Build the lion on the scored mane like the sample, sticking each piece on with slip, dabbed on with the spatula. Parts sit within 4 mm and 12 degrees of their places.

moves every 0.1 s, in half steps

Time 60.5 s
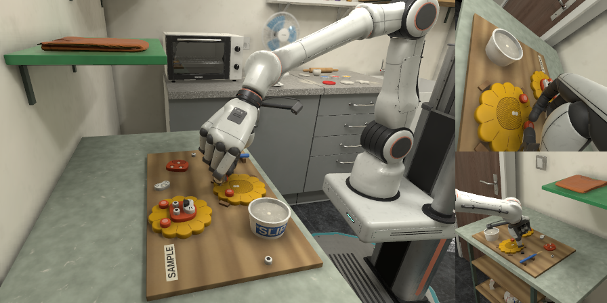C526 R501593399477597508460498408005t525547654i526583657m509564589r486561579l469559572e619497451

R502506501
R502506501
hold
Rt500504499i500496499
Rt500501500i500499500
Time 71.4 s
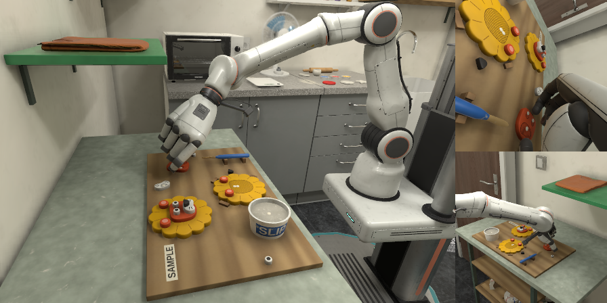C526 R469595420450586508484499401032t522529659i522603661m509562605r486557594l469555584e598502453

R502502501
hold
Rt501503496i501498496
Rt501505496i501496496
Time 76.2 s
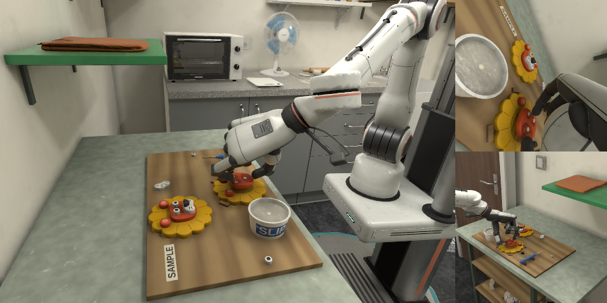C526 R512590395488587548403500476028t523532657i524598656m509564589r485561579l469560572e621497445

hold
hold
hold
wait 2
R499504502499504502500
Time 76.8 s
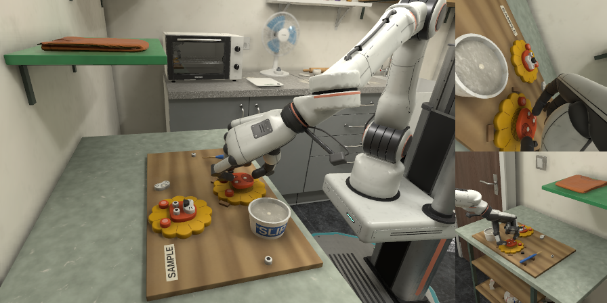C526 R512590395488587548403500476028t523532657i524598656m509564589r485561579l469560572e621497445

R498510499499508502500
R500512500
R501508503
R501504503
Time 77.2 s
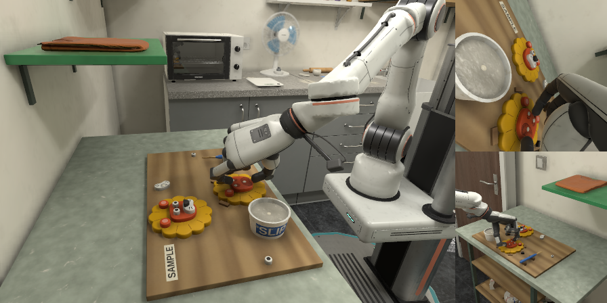C526 R512592395490587548402500479028t523532657i524598656m509564589r485561579l469560572e619498444

R501504503
hold
R501500503t501507497i501494498
Rt500502499i500498499
Rt500499501i500501500
Rt498499503
Rt498498505i500502500
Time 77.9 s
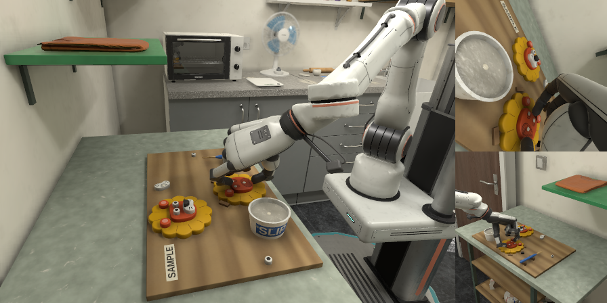C526 R512593395489587548402500479029t521531658i524599656m509564589r485561579l469560572e619498444

Rt499499502i499504504m500499505r500498503l501498503
Rt501499499i499504504m500497510r501496505l500498503
Rm500497511r500497510l501497507
Rm500499510l500499504
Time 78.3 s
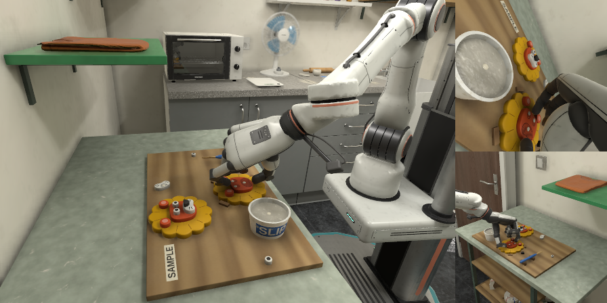C526 R512593395490587548402500479031t522530659i523603660m509561600r486557587l469557578e619498444

Rr500500506l502497505
Rm500501504r500500503l501498504
Rr500500503
Rr500500503l500500502
Rm500500501l500501502
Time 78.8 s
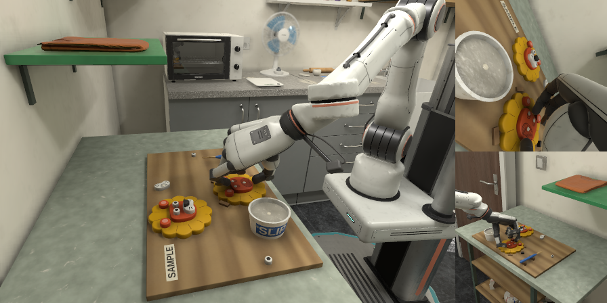C526 R512593395490587548402500479032t522530658i523603660m509562605r486557593l470555583e619498444

R501494503r500500501
R499486502
R493472510499502502500
R485464524497502501500t502503496i501497496
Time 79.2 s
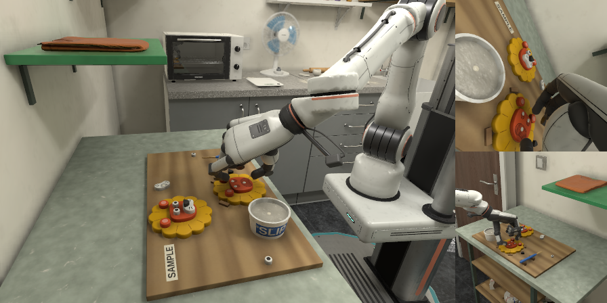C526 R511589397489587548402499480031t522530658i523603660m509562605r486557594l469556584e620497444

R467470549492502499500t502508496i501492496
R453482571488504497500t502511497i502489497
R443490584487506499500t501509499i501489500
R438496588487506499500i501494500
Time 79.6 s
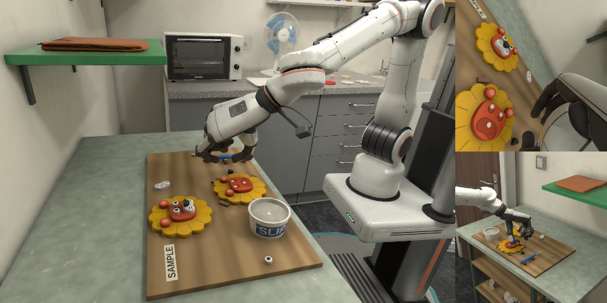C526 R500586411493591541401500483014t524541654i525591657m509562605r486557594l469556584e621497448

R438498588487506501500i500495500
R438498588487504501500t500505500i500496500
R438498588487504501500t500498499i501497499m500500499r500500499
R438500588488506501500t500499500i500498500m499500500r500499500
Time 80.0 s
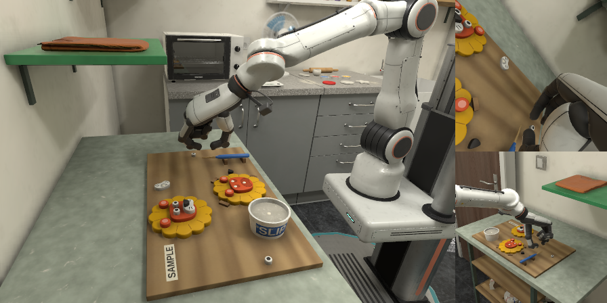C526 R487586430496595531401500487010t524543654i525587656m509562605r486557594l469556584e618497450

R446508581490506502500t500499500i500499500r500499500
R453520571490504502500t500504500i500497499m500500499r500500499l501500499
R471532546492502503500t500503500i500499500m500500501r500501500l501500500
R486534522i500498500m500500501
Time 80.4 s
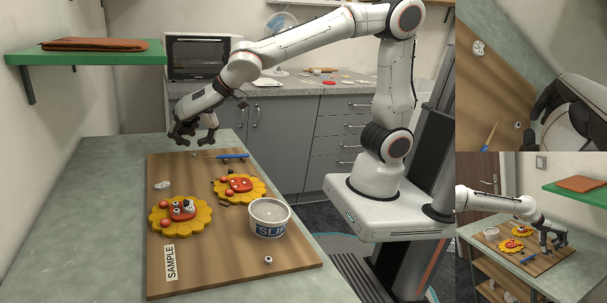C526 R478591442496597525401499489007t524545654i525586656m509561605r486557594l470556584e611498451

R497524507t501504499i501496499m500500498r500501497l500500498
Rt500501500i500499500m500501500r499500500l500500501
Ri500502500r500500501
Ri499503501m500500502
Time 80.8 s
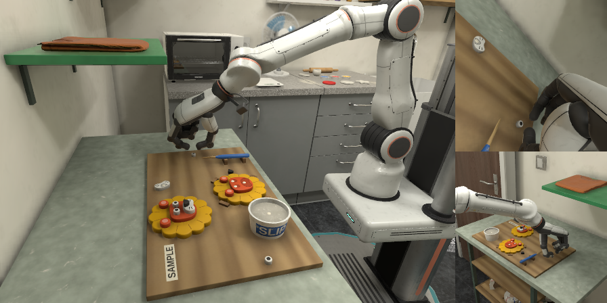C526 R477593443495597525401498489006t525546654i526586656m509562605r486557594l470556585e610499451

R503500499t500500501
R503504493
R504508486
R505512485
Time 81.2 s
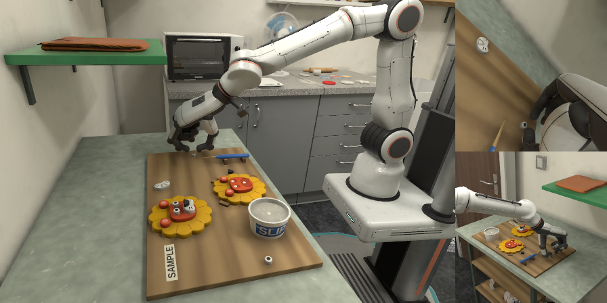C526 R478595441495597525401498490006t525547655i525587657m509562605r486557594l470556585e609499450

R504512486
R501508492
R501506498
hold
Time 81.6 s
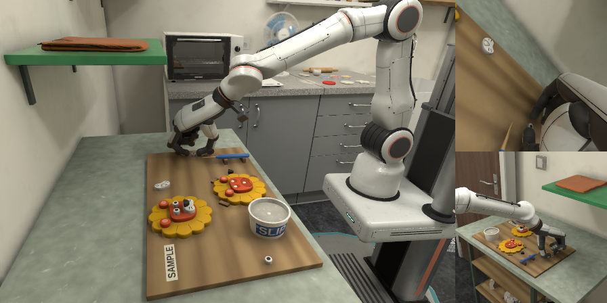C526 R478597439495597525401498489006t525547655i525587657m509562605r486557594l470556585e609499450

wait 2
Rt500505500i501495500
hold
Rt500505500i501494500
Rt499503500i500495500
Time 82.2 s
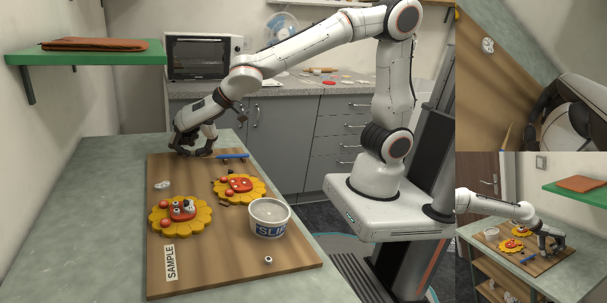C526 R478597439495597525401498489000t525551655i526582657m509561605r486557594l470556585e609499450

Rt499503500i500495500
Rt500499500i500498500
Rt501501498i501497498m500500499r500500499l500500499
Rt501503497i501496497m500500496r500500496l501500496
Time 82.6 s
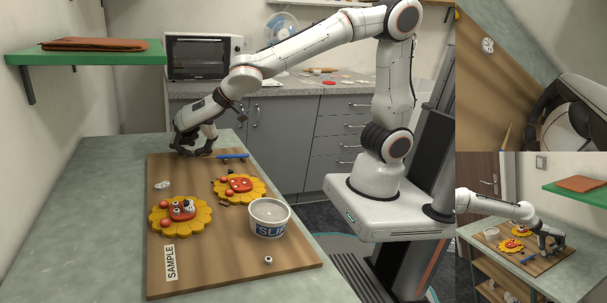C526 R478597439495597525401498489000t524552655i526579657m509561605r486557594l470556585e609499450

Rm500500495
Rt500505498i500496498m500500495r500500496l501501496
Rm500500495r500500496l501501496
Rm500500496r500500496
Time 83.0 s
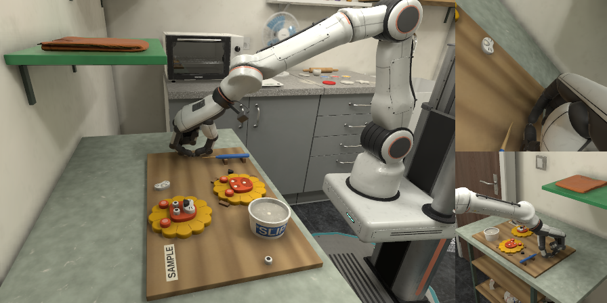C526 R478597439495597525401498489000t524551655i526579657m509562599r486557588l470557579e609499450

Rt501505498m500500496r500501496l500501497
Rm500500496r500501496l500501497
Rm500500496r499501496l500501497
R502496501m500500496r499501496l500501497
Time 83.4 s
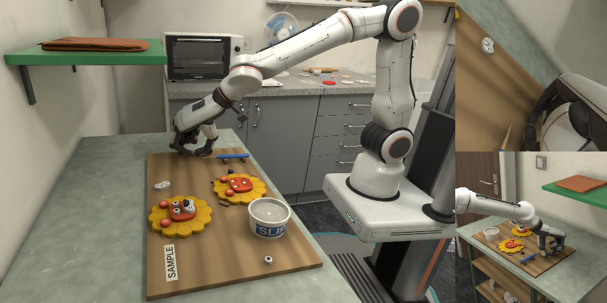C526 R478597439495597525401498489000t524551655i526579657m509562593r486558583l470558575e609499450

R502492501
R503482499m500502498r500502498l500501498
R507466494
R515456481500496500500
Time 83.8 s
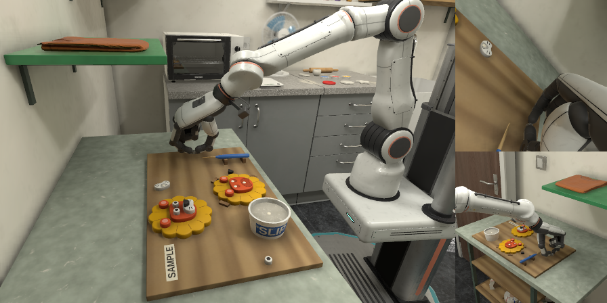C526 R478593438495597525401498489000t524551655i526579657m509563590r486560580l469559573e610499450

R531454461500492500500m500501499r499502499
R543466443501490498500
R551480431501488498500
R556492424498488499500
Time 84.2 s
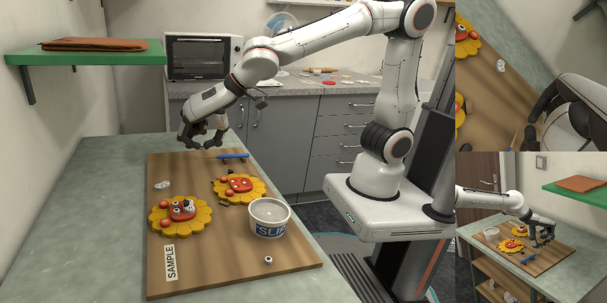C526 R486586427493596526402498482000t524551655i526579657m509564589r485561580l469559572e618497450

R559498423498486499500
R558500425499486497500
R557500422499486497500
R555502426498488499500
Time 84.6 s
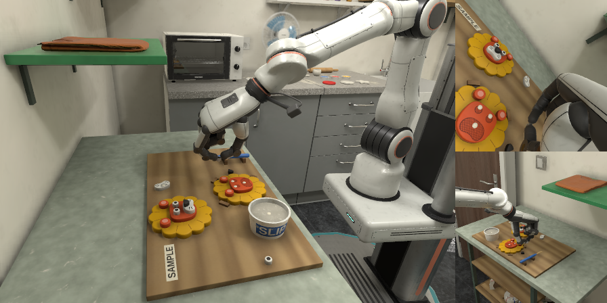C526 R499586409491596525404498472000t524551655i526579657m509564589r485561580l469559572e625497452

R550502433498488499500
R539508447499490497500
R527514464499492497500
R517516481
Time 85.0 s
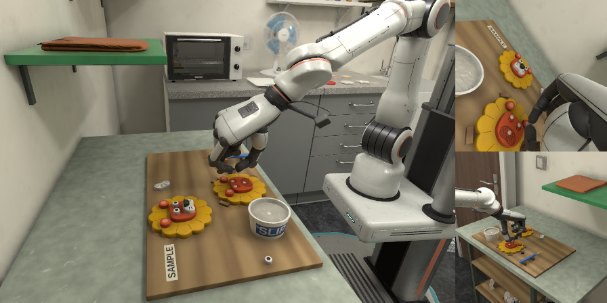C526 R507587397489596524406498465000t524551655i526579657m509564589r485561580l469559572e627496452

R507508494
hold
R499500502498500499500
hold
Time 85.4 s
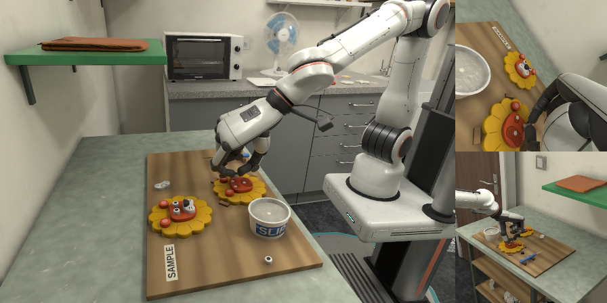C526 R508589396489597524407498464000t524551655i526579657m509564589r485561580l469559572e627496452

hold
R501504503
R500510504498500499500
R498512504
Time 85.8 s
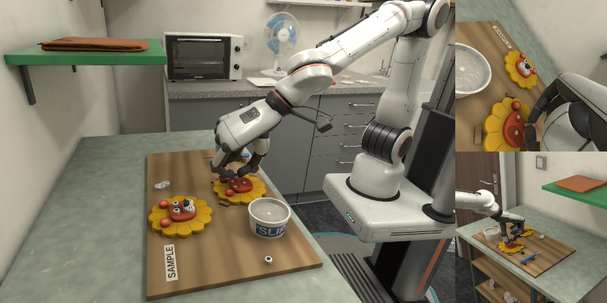C526 R508590397490597523407499464000t524551655i526579657m509564589r485561580l469559572e627496452

R499508502
R502506501
R502504501
R501502503
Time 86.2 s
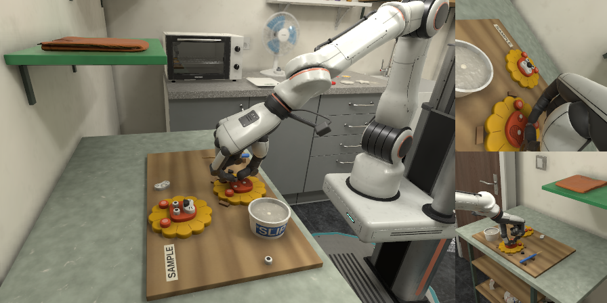C526 R508592397490597523407499464000t524551655i526579657m509564589r485561580l469559572e626496452

Rt501504498i501497498
Rt500501500i500499500
Rt500499500i500501500
Rt500498500
Rt500497500i500503500
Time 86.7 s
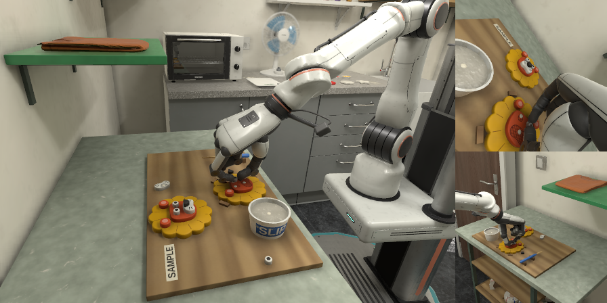C526 R508592397490597523407499464001t524550655i526580657m509564589r485561580l469559572e626496452

Rt500495500i499506500m500499503r500499502l500499502
Rt500497500i499506500m500499508r500500505l500499504
Rm500499508r500497508l500498504
Rm500500509r500499504l501498508
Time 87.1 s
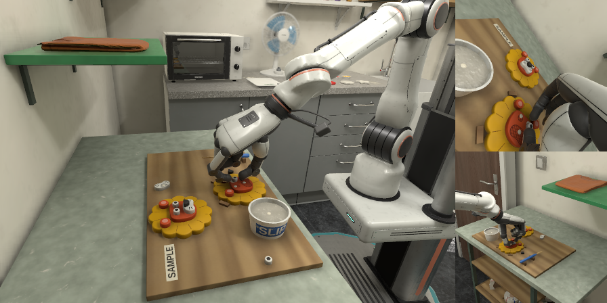C526 R508592397490597523407499464007t524546655i525586657m509563597r485559586l468557577e626496452

Rm500500503r501496506
Rm500500503r501497505l500501504
Rm500500503l501500502
Rr500500503
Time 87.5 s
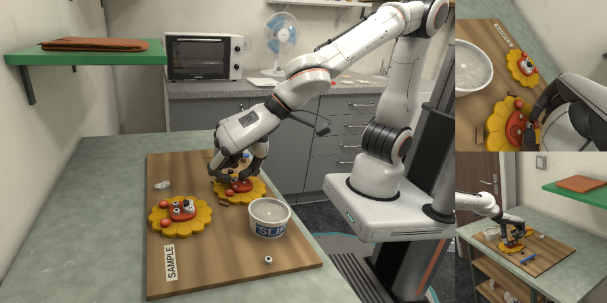C526 R508592397490597523407499464007t524546655i525587657m509562602r486556592l469557583e626496452

Rm500500503l501498502
Rm500500503r499501502l500499501
hold
R502494501m499500502l500500501
R502488501
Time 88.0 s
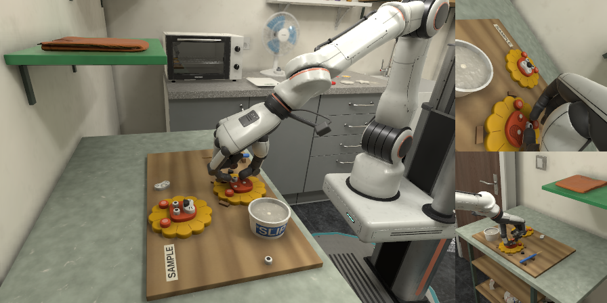C526 R508591397490597523407498464007t524546655i525587657m509562605r486557594l469555585e626496452

R502472496
R503460488
R509454465
R516458441
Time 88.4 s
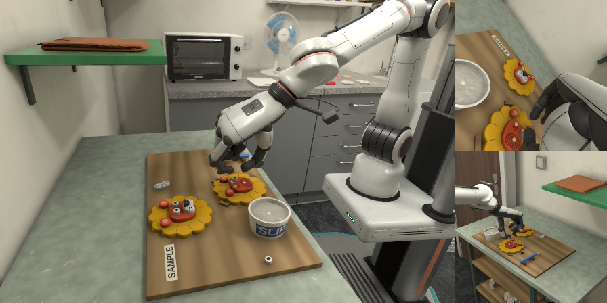C526 R509583391490597523407498464007t524546655i525587657m508562605r486557594l469555585e627496452

R517472422
R520488412
R522498407500498500500
R522498407
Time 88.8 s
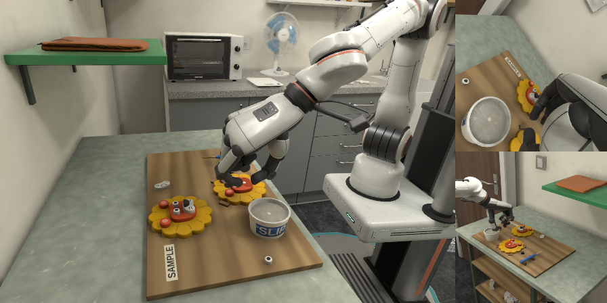C526 R514581371489597523407498464007t524546655i525587657m508562605r486557594l469555585e622497446

R521498409
R521500409l501500500
R521508411
R521520415
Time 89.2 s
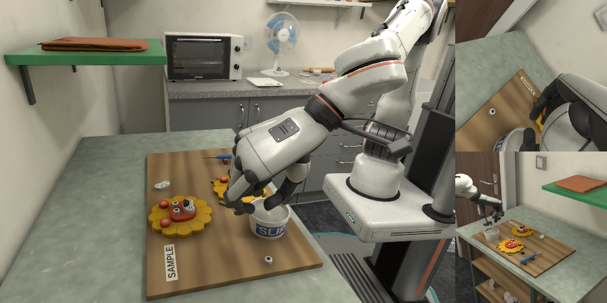C526 R518582351489597524407499464007t524546655i525587657m508562605r486557594l470556585e616500435

R518536431i501500500
R513548451
R507548475
R503538493
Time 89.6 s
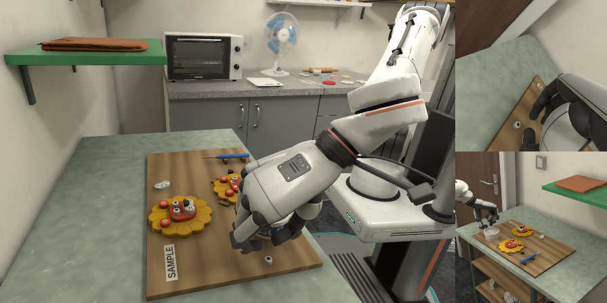C526 R520592341489597524407499464007t524546655i526587657m508562606r486557594l470556585e612503426

R502520501i499500500
hold
hold
hold
R503502497
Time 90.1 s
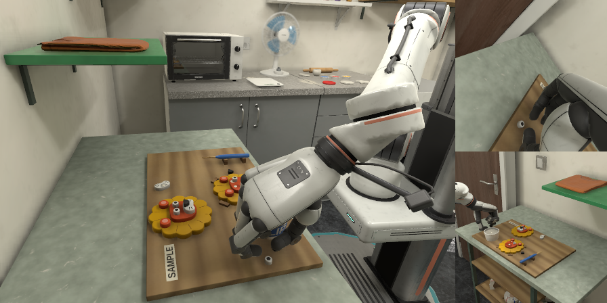C526 R521594341489597523407498464007t524546655i525587657m508562606r486557594l470556585e611503426

R504508491
R506512487
R505510489
R504508495
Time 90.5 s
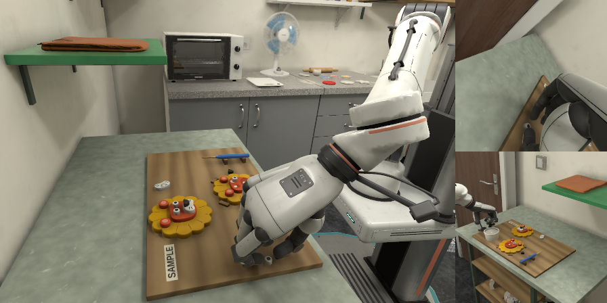C526 R521596338489597523407498464007t524546655i525587657m508562606r486557594l470556585e611504424

R502506501
hold
hold
R501498503t500503500i500497500
Rt500505500i500495500
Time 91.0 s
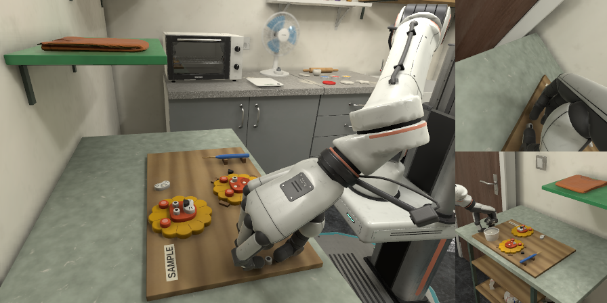C526 R522597338489597523407498464006t524547655i525586657m508562606r486557594l470556585e611504424

Ri500494500
Rt500504500i501494500
Rt500503500i501494499
Rt500503500i501494499
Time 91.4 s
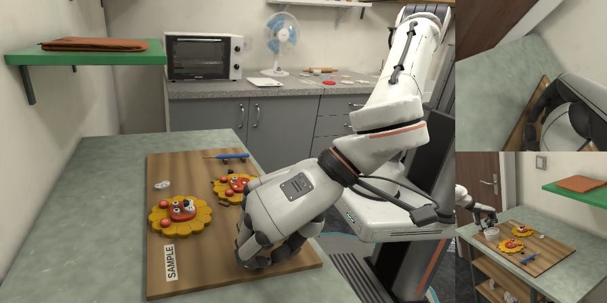C526 R522597338489597523407498464000t524552655i526580658m508562605r486557594l470556585e611504424

Rt500500499i500498499
Rt500502498i500497498m500500498r500501497l500500498
Rt501504497i501496497m500500495r500500496l501500496
Rr500500496
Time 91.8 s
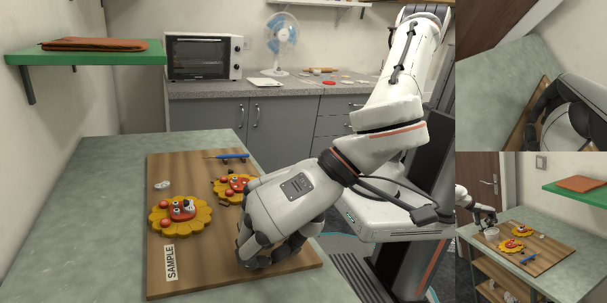C526 R522597338489597523407498464000t524551655i526579657m509562603r486557592l470556583e611504424

Rt501505498i501495498m500500495r500500496l501501496
Ri500495498m500500496r500500496l501501496
Rm500500496r500501496
Rm500500496r500501496l500501497
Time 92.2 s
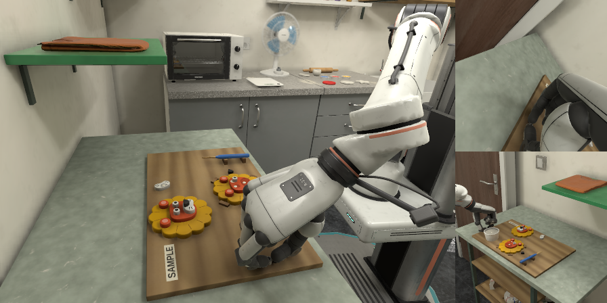C526 R522597338489597523407498464000t524551655i526579657m509562597r486557587l470557578e611504424

Rm500500496r500501496l500501497
Rm500500496r500501496l500501497
R501494503m500500496r500501496l500501497
R501488503
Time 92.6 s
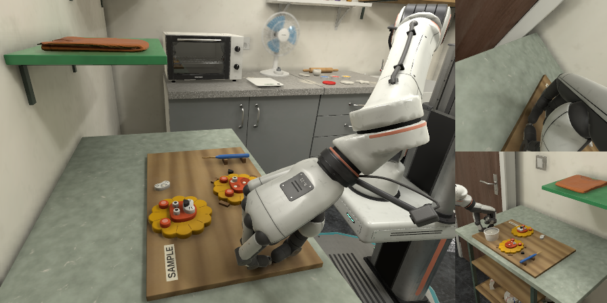C526 R522597338489597523407498464000t524551655i526579657m509562592r486558582l469558574e611504424

R500468504m500501497r499502498l500501498
R497450512
R494436532500496500500
R490434557500492500500m500501500r500502499
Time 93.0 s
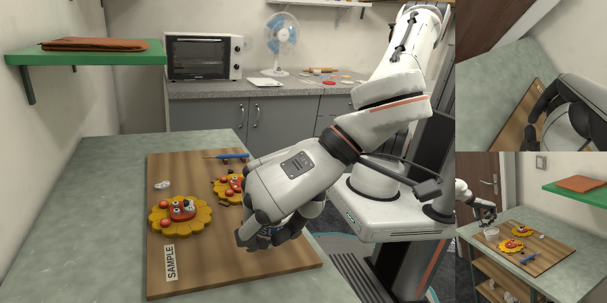C526 R521587341489597523407498463000t524551655i526579657m509563589r486560580l469559572e613502428

R484450580500490500500
R479474596500486500500
R478490602501486498500
R478496607500486500500
